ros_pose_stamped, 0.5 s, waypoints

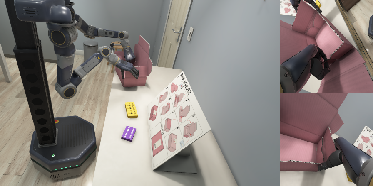R 455 -130 86, 30 4 -95, 92 -29 27, 80, tips 15 2 127, 20 98 127, 4 96 126, -13 97 122, -28 98 106. L 525 103 38, 27 13 -95, -4 99 13, 0, tips 17 -36 105, 20 -51 105, 7 -45 63, -10 -43 56, -22 -42 51. Base. Camera 117 -1091 660, 34 75 -56, 94 -32 15
right_pose: {position: {x: 0.4554, y: -0.1304, z: 0.0857}, orientation: {x: 0.793, y: 0.589, z: 0.133, w: 0.074}}
right_gripper: {position: 0.0804}
right_thumb: {thumb_x: 0.0148, thumb_y: 0.0016, thumb_z: 0.1265}
right_index: {index_x: 0.0197, index_y: 0.0975, index_z: 0.1265}
right_middle: {middle_x: 0.0041, middle_y: 0.0965, middle_z: 0.1256}
right_ring: {ring_x: -0.0126, ring_y: 0.0971, ring_z: 0.1215}
right_little: {little_x: -0.0278, little_y: 0.0975, little_z: 0.1058}
left_pose: {position: {x: 0.5247, y: 0.1033, z: 0.0381}, orientation: {x: -0.010, y: 0.988, z: 0.065, w: 0.138}}
left_gripper: {position: 0.0000}
left_thumb: {thumb_x: 0.0170, thumb_y: -0.0363, thumb_z: 0.1046}
left_index: {index_x: 0.0198, index_y: -0.0509, index_z: 0.1051}
left_middle: {middle_x: 0.0066, middle_y: -0.0447, middle_z: 0.0628}
left_ring: {ring_x: -0.0102, ring_y: -0.0427, ring_z: 0.0561}
left_little: {little_x: -0.0219, little_y: -0.0418, little_z: 0.0507}
base: {forward: 0.0000, left: 0.0000, turn_left: 0.000}

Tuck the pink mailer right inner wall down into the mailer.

right_pose: {position: {x: 0.4580, y: -0.1239, z: 0.0893}, orientation: {x: 0.777, y: 0.602, z: 0.109, w: 0.149}}
right_gripper: {position: 0.0867}
right_thumb: {thumb_x: 0.0149, thumb_y: -0.0050, thumb_z: 0.1251}
right_index: {index_x: 0.0206, index_y: 0.0967, index_z: 0.1266}
right_middle: {middle_x: 0.0041, middle_y: 0.0978, middle_z: 0.1256}
right_ring: {ring_x: -0.0126, ring_y: 0.0942, ring_z: 0.1215}
right_little: {little_x: -0.0278, little_y: 0.0950, little_z: 0.1068}
left_pose: {position: {x: 0.5216, y: 0.1046, z: 0.0244}, orientation: {x: -0.007, y: 0.989, z: 0.069, w: 0.131}}
left_thumb: {thumb_x: 0.0211, thumb_y: -0.0580, thumb_z: 0.0912}
left_index: {index_x: 0.0241, index_y: -0.0322, index_z: 0.0914}
left_middle: {middle_x: 0.0066, middle_y: -0.0448, middle_z: 0.0627}
left_ring: {ring_x: -0.0106, ring_y: -0.0422, ring_z: 0.0559}
left_little: {little_x: -0.0211, little_y: -0.0409, little_z: 0.0515}
base: {forward: 0.0005, left: 0.0005, turn_left: 0.000}
